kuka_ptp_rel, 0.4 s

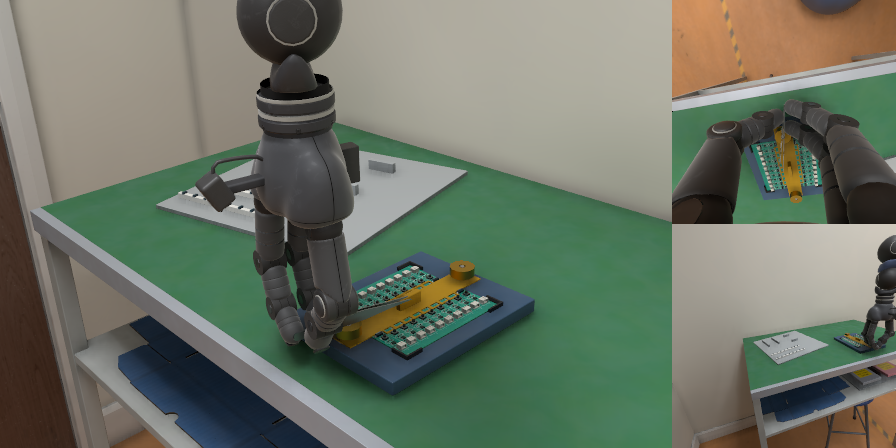R joints 97 49 -114 116 -71 -4 69, 652 -280 824, 0 0 -100, 5 100 0, 0, tips 0 -11 176, 15 10 178, -15 10 178. Torso joints 688. Camera 390 -819 1189, 43 80 -41, 87 -50 -5

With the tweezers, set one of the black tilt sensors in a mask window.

PTP_REL {A1 0.28, A2 0.01, A3 0.22, A4 0.20, A5 -0.33, A6 0.28, A7 0.22}
SET_thumb({thumb_x 0.0, thumb_y -1.4, thumb_z 1.2})
SET_index({index_x 0.0, index_y 1.0, index_z 0.4})
